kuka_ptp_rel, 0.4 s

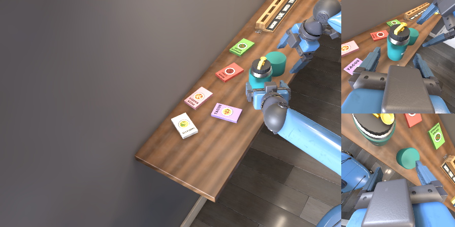R joints -10 5 100 0 -82 -53, 548 -135 102, 39 6 -92, 82 -47 32, 94. L joints -7 -6 92 60 -43 -71, 529 27 103, 62 -68 -39, -74 -67 -2, 94. Torso joints 830. Base. Camera 107 727 903, 54 -40 -74, -70 -70 -13

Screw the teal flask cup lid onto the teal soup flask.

R: PTP_REL {A1 3.05, A2 19.13, A3 -26.33, A4 0.81, A5 -12.15, A6 -26.00}
L: PTP_REL {A1 -0.25, A2 0.04, A3 -2.46, A4 5.97, A5 2.27, A6 -4.85}
